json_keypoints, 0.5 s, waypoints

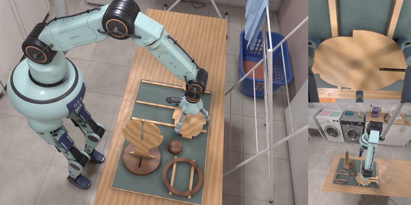R 571 77 884, -1 1 -100, 24 97 0, 142, tips 0 -86 144, 73 41 145, -75 43 144. Base. Camera 657 -655 1977, -18 56 -81, 93 37 5
{"arm": {"points": [571.4, 76.2, 1004.4, 551.0, -1.8, 884.0, 590.6, 155.4, 884.7], "thumb": [0.0, -85.5, 144.1], "index": [72.8, 41.2, 145.0], "middle": [-75.1, 43.1, 143.8]}, "base": [0.0, 0.0, 0.000]}

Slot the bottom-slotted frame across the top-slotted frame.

{"arm": {"points": [575.8, 62.9, 1058.8, 568.5, -18.1, 940.2, 599.6, 137.3, 938.1], "thumb": [0.0, -71.7, 148.8], "index": [51.1, 31.0, 151.5], "middle": [-51.8, 30.4, 151.4]}}
